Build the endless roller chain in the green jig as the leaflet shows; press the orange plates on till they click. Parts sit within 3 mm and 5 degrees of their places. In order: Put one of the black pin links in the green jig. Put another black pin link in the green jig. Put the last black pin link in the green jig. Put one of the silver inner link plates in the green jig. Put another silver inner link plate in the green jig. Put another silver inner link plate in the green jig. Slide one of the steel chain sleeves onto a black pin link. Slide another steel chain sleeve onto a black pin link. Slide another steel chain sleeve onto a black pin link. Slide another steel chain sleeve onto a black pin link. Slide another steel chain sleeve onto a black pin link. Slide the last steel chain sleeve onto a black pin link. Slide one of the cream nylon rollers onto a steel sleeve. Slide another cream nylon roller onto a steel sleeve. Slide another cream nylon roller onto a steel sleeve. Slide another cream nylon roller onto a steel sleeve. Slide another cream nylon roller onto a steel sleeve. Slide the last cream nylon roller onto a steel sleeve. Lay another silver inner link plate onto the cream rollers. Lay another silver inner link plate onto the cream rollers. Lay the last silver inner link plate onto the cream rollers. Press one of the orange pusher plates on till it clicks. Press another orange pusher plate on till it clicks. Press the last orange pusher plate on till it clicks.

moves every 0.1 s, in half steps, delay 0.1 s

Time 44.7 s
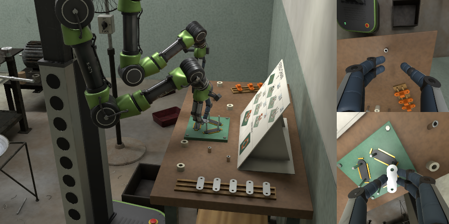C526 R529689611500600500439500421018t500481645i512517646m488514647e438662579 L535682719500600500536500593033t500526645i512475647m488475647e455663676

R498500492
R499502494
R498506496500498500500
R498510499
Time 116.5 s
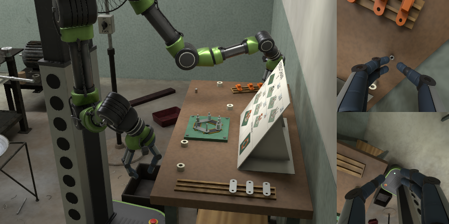C526 R475682513500600500406500467033t500474645i512524646m488524646e423663577 L617690691500600500592500539015t500517645i512484647m488484646e515647681

L497516501
L496532502
L497542505
L498546503
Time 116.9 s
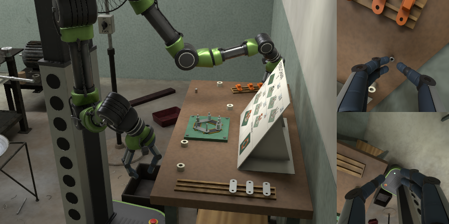C526 R475682513500600500406500467033t500474645i512524646m488524646e423663577 L617695691500600500592500539015t500517645i512484647m488484646e515648681

L496542502
L497532501
L497520501t500497500i500504500m500503500
L497510501t500496500i500505500m500504500
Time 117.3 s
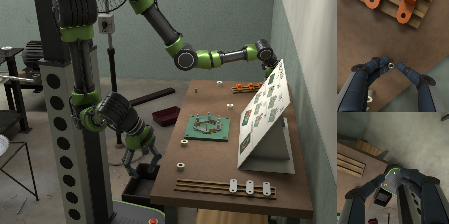C526 R475682513500600500406500467033t500474645i512524646m488524646e424663577 L617701691500600500592500539014t500516645i512485647m488485646e514648681

Lt500496500i500505500m500504500
Lt500496500i500505500m500504500
L498498499500498500500t500496500i500505500m500504500
Lt500496500i500505500m500504500
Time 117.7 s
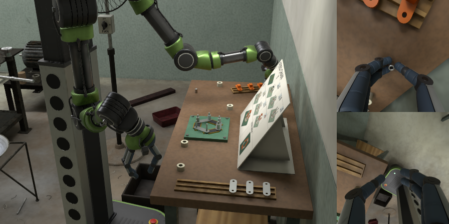C526 R475682513500600500406500467033t500474645i512524646m488524646e423663577 L617702691500600500592500539004t500512645i512491647m488489647e514648681

Lt500501500i500505500m500505500
Lm500505500
L499498502t500499499i500502499m500501499
Lt500494498i500503498m500502498
